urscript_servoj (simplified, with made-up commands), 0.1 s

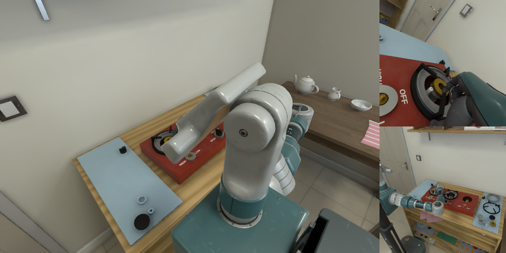R joints 52 83 -55 111 103 -41 -26, 510 -273 952, 19 13 -97, 70 67 23, 40, tips 15 9 124, 15 83 125, 6 45 67, -10 41 59, -22 40 54. Torso joints 657. Base. Camera -24 183 1558, 57 -55 -61, -71 -70 -4
servoj([0.8989, 1.4489, -0.9597, 1.9338, 1.7892, -0.7069, -0.4589])
rq_move(150)
set_thumb([0.015, 0.009, 0.124])
set_index([0.015, 0.083, 0.125])
set_middle([0.006, 0.045, 0.067])
set_ring([-0.010, 0.041, 0.059])
set_little([-0.022, 0.040, 0.054])
set_torso([0.657])
set_base([0.000, 0.000, 0.0000])

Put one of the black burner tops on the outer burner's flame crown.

servoj([0.9123, 1.4520, -0.9471, 1.9369, 1.7939, -0.7288, -0.4492])
set_middle([0.006, 0.045, 0.073])
set_ring([-0.010, 0.041, 0.064])
set_little([-0.021, 0.040, 0.057])
set_base([0.000, 0.000, 0.0002])
